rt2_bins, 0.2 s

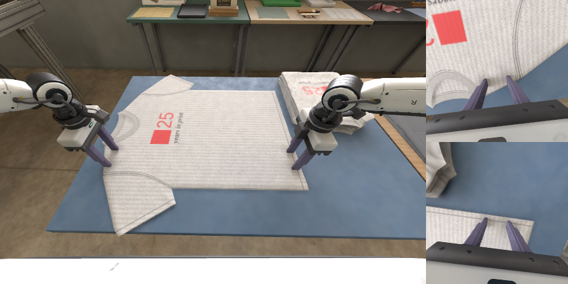R 433 -271 15, 1 0 -100, -100 2 -1, 55. L 445 349 14, 0 0 -100, -100 2 0, 55. Base. Head 0 53. Camera 143 0 486, 61 0 -80, 0 -100 0

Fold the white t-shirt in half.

0 128 128 128 128 129 128 146 128 128 128 128 128 128 146 128 128 128 128 128
